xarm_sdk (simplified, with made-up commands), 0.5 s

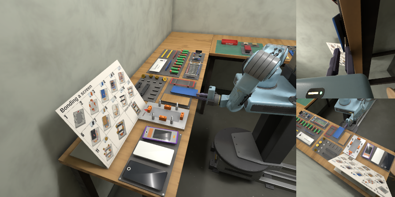R 444 153 6, 97 -24 -5, -5 2 -100, 14. Base. Camera 582 1012 619, 15 -79 -60, -99 -17 -3
arm.set_servo_cartesian([444.0, 153.4, 6.4, -92.7, 0.2, -104.1])
arm.set_gripper_position(167)
base.move(0.0, 0.0, 0.0)

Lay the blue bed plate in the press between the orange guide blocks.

arm.set_servo_cartesian([457.1, 150.0, 7.5, -93.1, -0.1, -104.1])
arm.set_gripper_position(2)
base.move(0.1, 0.0, 0.0)
